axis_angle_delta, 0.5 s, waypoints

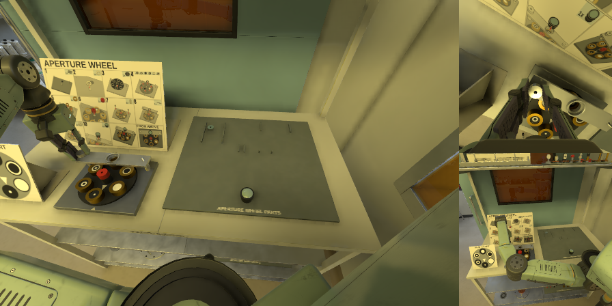R 799 185 886, 1 0 -100, -9 -100 0, 23. Base. Camera 225 -38 1310, 59 -32 -74, -48 -88 0

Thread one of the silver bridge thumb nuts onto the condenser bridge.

position: -0.1 0.0 -0.2; rotation: 0.48 0.88 0.00 0.5; gripper: 3.3
base: 0.0 0.0 0.0
